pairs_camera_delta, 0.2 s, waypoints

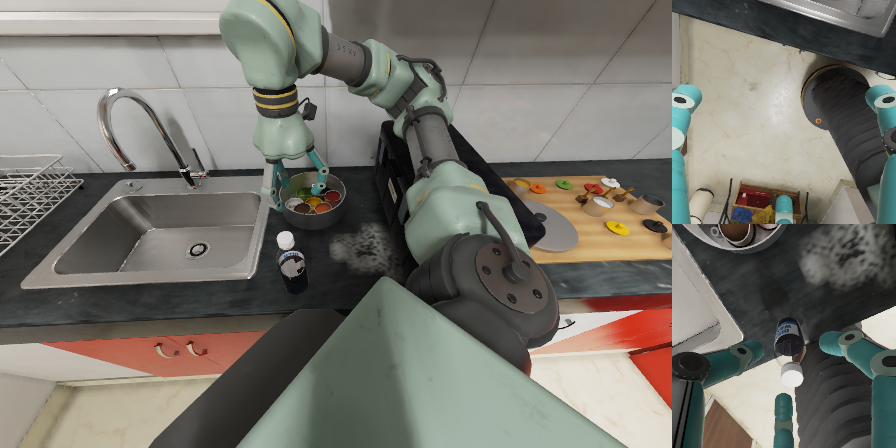R -84 -66 435, -1 66 75, 59 61 -53, 60, tips 0 -28 147, 37 21 147, -38 21 147. L -495 -8 154, 0 67 74, 67 -55 50, 142, tips 0 82 147, 71 -41 147, -71 -41 147. Base. Head -48 48. Camera 547, 1 -67 -75

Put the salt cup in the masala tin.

R: position x=+2 y=+0 z=+0 rotation rx=-0.1 ry=-0.1 rz=+0.1 grip=-1 index index_x=+0 index_y=+0 index_z=+0 middle middle_x=+0 middle_y=+0 middle_z=+0 | L: position x=+2 y=-1 z=-1 rotation rx=+0.0 ry=-0.1 rz=+0.1 | base forward=-29 left=-23 turn_left=+0.0
